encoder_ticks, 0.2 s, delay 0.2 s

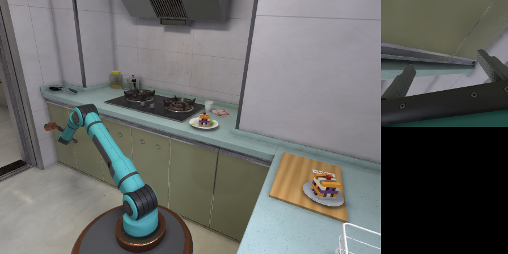R joints -71 54 76 47 -51 -79, 561 1035 201, 81 58 0, -41 57 -71, 110. Base. Camera -697 -561 1030, 85 36 -39, 41 -91 6
1245,2667,2911,2585,1462,1147,110,0,0,2048

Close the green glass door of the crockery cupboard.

done
